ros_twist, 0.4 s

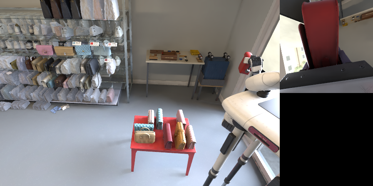R 597 -454 1404, 64 -69 -34, 72 69 -7, 60. Base. Camera -231 876 1969, 75 -29 -59, -36 -93 1

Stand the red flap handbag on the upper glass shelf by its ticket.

twist: {linear: {x: 0.000, y: 0.000, z: 0.000}, angular: {x: 0.00, y: 0.00, z: 0.00}}
gripper: {position: 0.051}
cmd_vel: {linear: {x: 0.000, y: 0.160}, angular: {z: -0.063}}
